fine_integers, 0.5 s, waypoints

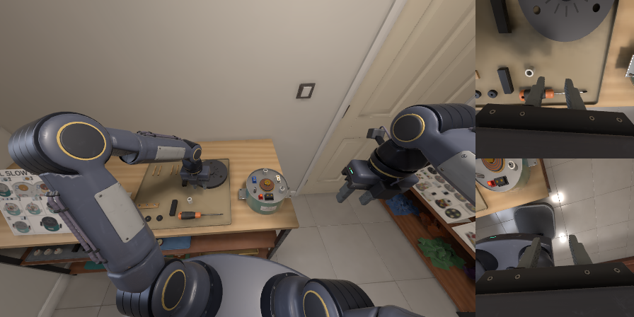R 282 -263 1222, 0 0 -100, 0 -100 0, 48. L 421 221 983, 0 0 -100, 5 -100 0, 34. Base. Camera 51 9 1592, 67 7 -74, 11 -99 0
28242,-26292,122245,-31398,5,38,4766,42113,22091,98293,-31403,-838,4,3351,0,0,0

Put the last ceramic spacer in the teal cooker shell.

28203,-26260,122262,-31406,6,28,4766,39771,28105,92525,-31402,-718,18,3351,2,-16,0
